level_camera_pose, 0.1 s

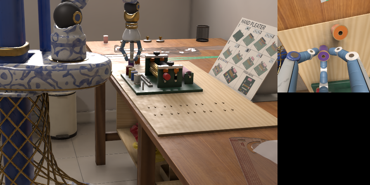R -27 490 2182, 0 100 0, 90 0 -44, 27, tips 0 -22 146, 19 11 147, -17 10 147. Base. Camera 1338, 1 29 96, 100 -2 0
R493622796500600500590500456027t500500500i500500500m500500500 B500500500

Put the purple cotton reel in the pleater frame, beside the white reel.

R493622796500600500590500456011t500501500i499499500m502499499
